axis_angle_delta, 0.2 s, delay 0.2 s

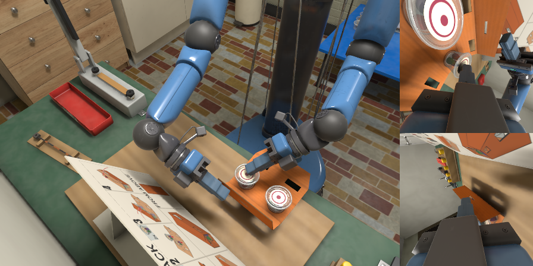R 652 -33 933, 12 87 -49, -9 -48 -87, 0. L 538 5 894, 45 -68 -57, 32 -48 82, 0. Camera 955 87 1573, -55 -30 -78, -40 92 -7

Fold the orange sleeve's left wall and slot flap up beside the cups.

right position: -1.5 1.6 -2.9; rotation: 0.39 -0.48 -0.79 8.5; gripper: 0.0
left position: 0.0 0.0 -0.2; rotation: 0.49 0.86 0.15 0.2
